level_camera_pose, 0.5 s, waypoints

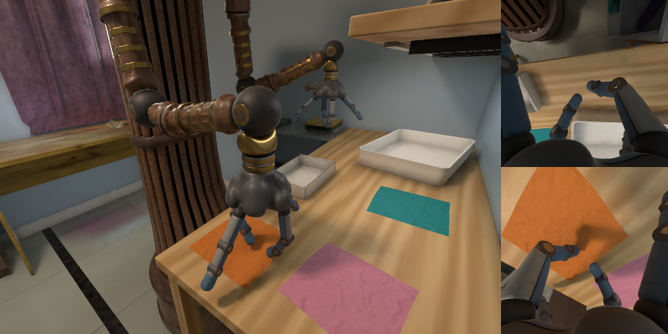R 8 350 391, 0 100 0, 76 0 -64, 35, tips 0 -27 179, 146 0 157, 0 27 179, -145 0 159. L 329 237 1018, 0 100 1, 3 -1 100, 20, tips 0 20 179, 146 0 157, 0 -20 179, -146 0 157. Base. Camera 1178, -1 40 92, 100 4 0
R502587348500600500576500436035t500500500i500500500m500500500r500500500 L582559505500600501503499600020t500500500i500500500m500500500r500500500 B500500500

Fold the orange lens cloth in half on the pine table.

R502591348500600500576500436035r498500499 Li500500499m500500501r500500501
